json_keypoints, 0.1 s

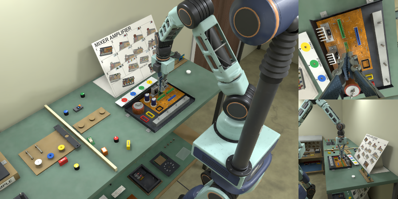R 464 -66 934, 0 -1 -100, -100 0 0, 0. Base. Camera -274 790 1904, 51 -53 -68, -72 -70 1
{"arm": {"points": [463.5, -65.7, 1054.0, 473.8, -66.4, 934.0, 453.4, -66.5, 934.0]}, "base": [0.0, 0.0, 0.000]}

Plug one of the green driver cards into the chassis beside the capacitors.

{"arm": {"points": [464.6, -66.8, 1049.0, 474.6, -67.5, 929.0, 454.6, -67.6, 929.0]}, "base": [-0.2, -0.1, 0.000]}
